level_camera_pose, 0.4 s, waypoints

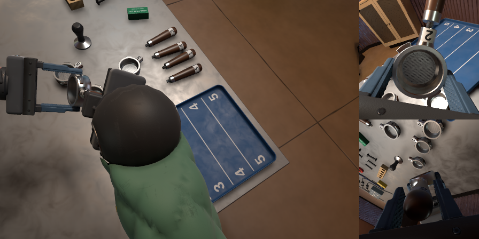R -85 400 214, -33 77 54, -22 50 -84, 42. L -174 485 285, 93 32 15, -8 59 -80, 69. Camera 708, 10 90 42, 99 -11 0
R479600303467577554478550416042 L457621321593532515492559420069

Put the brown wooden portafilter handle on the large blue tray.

R479600302453583530423477441042 L456621321594532514492559420060
